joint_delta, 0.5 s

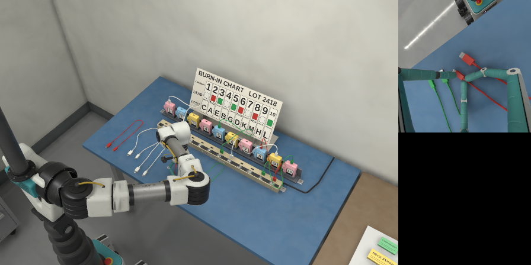R joints 81 48 -97 108 87 -94 32, 477 -260 763, -29 -17 -94, 82 46 -34, 15, tips 0 -26 167, 8 3 167, -6 2 168. Torso joints 317. Base. Camera -272 -955 2300, 52 40 -75, 57 -82 -4

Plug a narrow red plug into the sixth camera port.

R507502505504508491502495t500510500i500501500m500502500 B500500500
